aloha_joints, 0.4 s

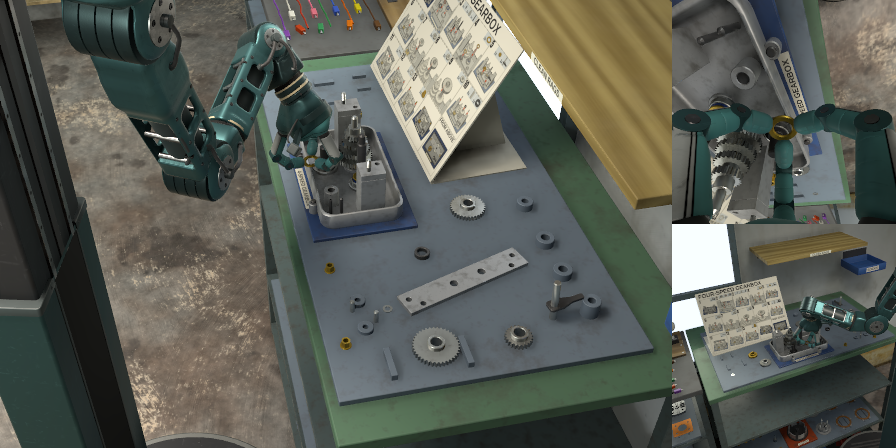R joints -74 16 95 -43 -112 -84, 258 360 943, 7 13 -99, -82 57 2, 23, tips 0 -21 136, 17 10 136, -16 9 136. Torso joints 797. Base. Camera 385 -923 1941, -5 75 -66, 100 6 -1
[-1.296, 0.277, 1.656, -0.743, -1.948, -1.457, 0.16, 0.000, -0.021, 0.136, 0.017, 0.010, 0.136, -0.016, 0.009, 0.136, 0.797, 0.000, 0.000, 0.000]

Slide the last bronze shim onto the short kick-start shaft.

[-1.278, 0.512, 1.275, -0.713, -1.920, -1.421, 0.06, 0.000, -0.017, 0.134, 0.010, 0.006, 0.132, -0.010, 0.006, 0.132, 0.798, 0.000, 0.000, 0.000]
